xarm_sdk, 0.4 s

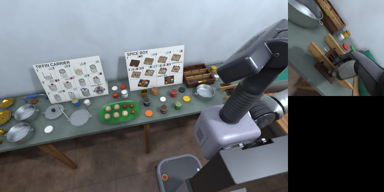R 383 -443 36, 0 0 -100, 100 1 0, 9, tips 13 29 105, 20 51 105, 5 49 105, -8 34 55. Base. Camera -171 339 916, 61 -11 -78, -20 -98 -2
arm.set_servo_cartesian([382.5, -443.4, 35.7, -179.9, 0.1, 90.5])
arm.set_gripper_position(94)
arm.move_thumb(12.8, 28.8, 104.5)
arm.move_index(19.6, 51.2, 105.2)
arm.move_middle(5.1, 49.5, 105.4)
arm.move_ring(-8.4, 34.1, 55.5)
base.move(0.0, 0.0, 0.0)

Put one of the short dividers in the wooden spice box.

arm.set_servo_cartesian([382.8, -443.0, 35.0, -179.9, 0.2, 90.5])
arm.set_gripper_position(0)
arm.move_thumb(12.8, 29.5, 104.7)
arm.move_index(19.7, 43.5, 105.3)
arm.move_middle(5.2, 47.1, 104.8)
arm.move_ring(-8.4, 34.0, 55.6)
base.move(0.2, 0.0, 0.0)
